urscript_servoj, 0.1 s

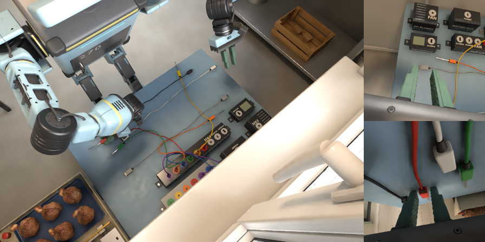R joints 129 10 -131 115 97 -93 17, 349 -201 16, -9 -70 -71, 99 -13 0, 22. L joints 147 80 -111 134 71 -68 53, 474 332 199, 57 -7 -82, -10 -99 1, 22. Torso joints 377. Base. Camera 780 -191 991, -28 27 -92, 64 77 3
servoj([2.2472, 0.1743, -2.2935, 2.0112, 1.6865, -1.6196, 0.2919]) # right
rq_move(205) # right
servoj([2.5586, 1.3982, -1.9289, 2.3450, 1.2432, -1.1943, 0.9168]) # left
rq_move(205) # left
set_torso([0.377])
set_base([0.000, 0.000, 0.0000])

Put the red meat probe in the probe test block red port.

rq_move(255) # right
